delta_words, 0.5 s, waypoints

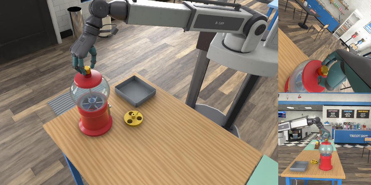R -190 485 650, 1 100 1, -60 2 -80, 35, tips 15 23 122, 24 72 123, 6 73 123, -8 30 74, -18 31 64. Base. Camera 835, 2 68 73, 100 -3 0

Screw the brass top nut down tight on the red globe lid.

R left 2 up 1 near 1 tipnear 1 ccw 20 tipleft 1 close 15t500508499i499491500m500492499r499502505l500502507 B500500500
